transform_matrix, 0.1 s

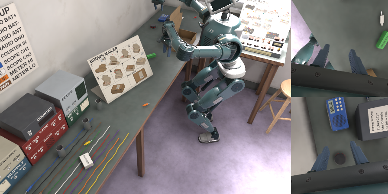R 386 -675 156, -14 -30 -94, -89 45 -1, 51. L 395 30 139, 1 -1 -100, 40 -91 1, 49. Base. Camera 612 1460 1083, -3 -72 -69, -100 5 0
right matrix: -0.429 -0.892 -0.144 0.386 -0.840 0.452 -0.300 -0.675 0.332 -0.008 -0.943 0.156; gripper: 0.051
left matrix: 0.914 0.405 0.008 0.395 0.405 -0.914 -0.006 0.030 0.005 0.009 -1.000 0.139; gripper: 0.049
base: 0.000 0.000 0.000

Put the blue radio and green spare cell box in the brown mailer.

right matrix: -0.436 -0.888 -0.146 0.362 -0.836 0.460 -0.298 -0.719 0.332 -0.008 -0.943 0.131; gripper: 0.091
left matrix: 0.914 0.405 0.035 0.417 0.405 -0.914 0.010 -0.011 0.036 0.005 -0.999 0.130; gripper: 0.054
